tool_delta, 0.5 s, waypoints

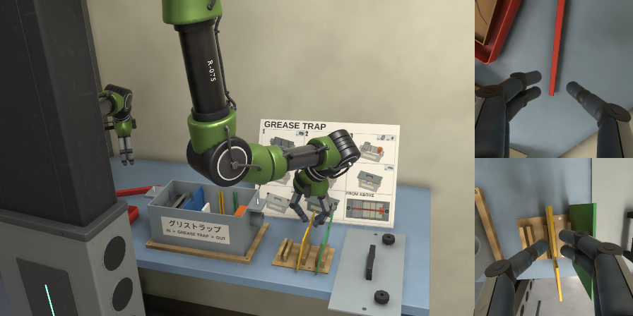R 152 720 1152, 2 99 13, 94 3 -34, 14, tips 0 -16 145, 12 15 146, -12 15 146. L -410 696 1552, 1 100 -8, -19 8 98, 32, tips 0 25 146, 12 -24 146, -12 -24 147. Base. Camera 831, -3 42 91, 100 6 0

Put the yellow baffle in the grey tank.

R499500510500501500486t500508500i500493500m500491500 L500500500500500500501t500500500i500501500m500500500 B500500500
